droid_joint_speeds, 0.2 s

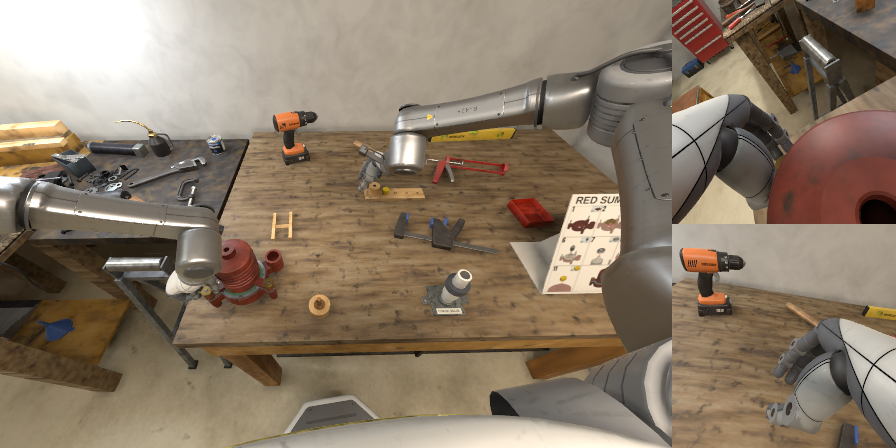R joints 89 58 -100 95 -128 41 -70, 710 -172 202, 15 39 -91, 93 -36 0, 31, tips 15 27 134, 25 74 136, 7 74 135, -11 43 71. L joints 79 58 -106 116 -117 84 -11, 468 289 85, 8 -13 -99, -8 -99 13, 31, tips 15 -27 134, 26 -74 135, 7 -74 135, -11 -43 71. Torso joints 894. Base. Camera 135 -10 689, 65 -9 -76, -14 -99 0

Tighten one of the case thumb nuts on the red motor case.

[0.00, 0.00, 0.00, -0.01, 0.01, 0.00, -0.01, 0.70, 0.000, 0.000, 0.000, 0.000, 0.000, 0.000, 0.000, 0.000, 0.000, 0.000, 0.000, 0.000, 0.00, 0.00, 0.00, -0.01, 0.01, 0.00, 0.01, 0.72, -0.001, -0.009, 0.000, 0.001, 0.008, -0.001, 0.001, 0.011, -0.001, 0.000, 0.000, 0.000, 0.000, 0.000, 0.000, 0.00]
